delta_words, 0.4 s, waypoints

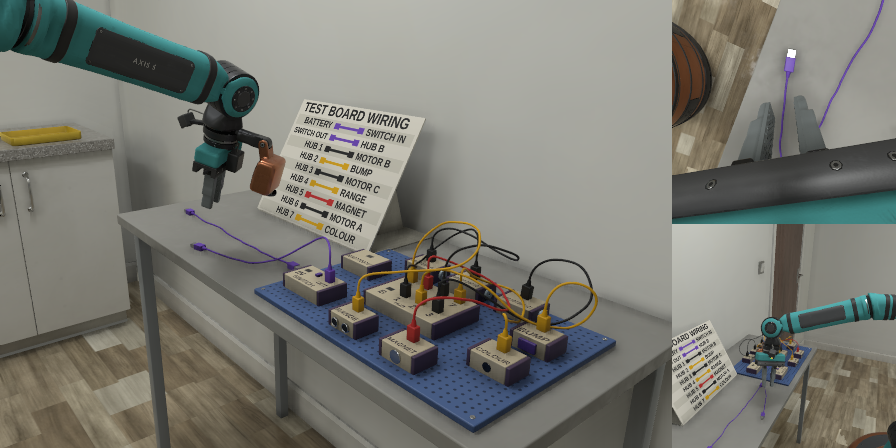R -242 318 1126, -24 95 19, 27 -12 96, 22. Camera 1199, 0 31 95, 100 0 0

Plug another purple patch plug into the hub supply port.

R left 29 down 73 away 29 tipnear 2 cw 22 tipleft 13
